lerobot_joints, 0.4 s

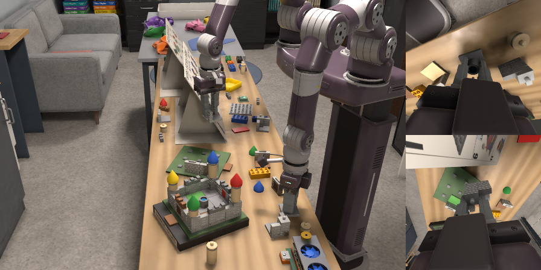R joints -15 32 28 93 0 28 101, 443 -89 168, -1 0 -100, -100 -7 1, 25. L joints 20 47 37 92 0 4 108, 370 299 24, 0 0 -100, 79 62 0, 25. Torso joints 804. Base. Camera 974 1058 770, -35 -80 -48, -91 40 0
{"right_j1.pos": -14.6, "right_j2.pos": 31.6, "right_j3.pos": 27.6, "right_j4.pos": 92.6, "right_j5.pos": -0.1, "right_j6.pos": 28.5, "right_j7.pos": 100.8, "right_grip.pos": 27, "left_j1.pos": 19.6, "left_j2.pos": 46.9, "left_j3.pos": 37.4, "left_j4.pos": 92.3, "left_j5.pos": 0.5, "left_j6.pos": 3.5, "left_j7.pos": 108.0, "left_grip.pos": 27, "t1.pos": 803.9, "forward.pos": 0.0, "left.pos": 0.0, "turn_left.pos": 0.0}

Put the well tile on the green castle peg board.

{"right_j1.pos": -11.0, "right_j2.pos": 45.6, "right_j3.pos": 23.9, "right_j4.pos": 78.2, "right_j5.pos": -0.2, "right_j6.pos": 32.4, "right_j7.pos": 129.6, "right_grip.pos": 0, "left_j1.pos": 19.7, "left_j2.pos": 46.9, "left_j3.pos": 37.4, "left_j4.pos": 92.4, "left_j5.pos": 0.6, "left_j6.pos": 3.5, "left_j7.pos": 107.8, "left_grip.pos": 0, "t1.pos": 803.9, "forward.pos": 0.2, "left.pos": 0.0, "turn_left.pos": 0.0}
